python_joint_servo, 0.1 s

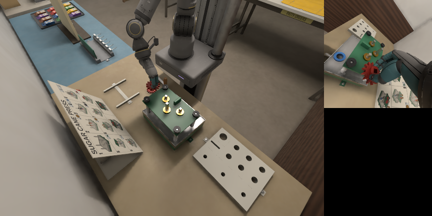R joints -37 -1 -38 133 -131 -47 75, 365 100 228, -1 -1 -100, 33 94 -1, 21, tips 13 21 104, 18 54 106, 3 54 105. Torso joints 576. Base. Camera 654 456 718, -38 -40 -83, -71 70 -1
arm.servo_j([-0.649, -0.024, -0.658, 2.320, -2.286, -0.821, 1.303])
arm.gripper.move(0.021)
arm.move_thumb(0.013, 0.021, 0.104)
arm.move_index(0.018, 0.054, 0.106)
arm.move_middle(0.003, 0.054, 0.105)
torso.move(0.576)
base.move(0.000, 0.000, 0.000)

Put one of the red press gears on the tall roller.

arm.servo_j([-0.759, -0.040, -0.497, 2.244, -2.335, -0.617, 1.729])
arm.gripper.move(0.006)
arm.move_thumb(0.015, 0.038, 0.099)
arm.move_index(0.017, 0.042, 0.102)
arm.move_middle(0.003, 0.049, 0.103)
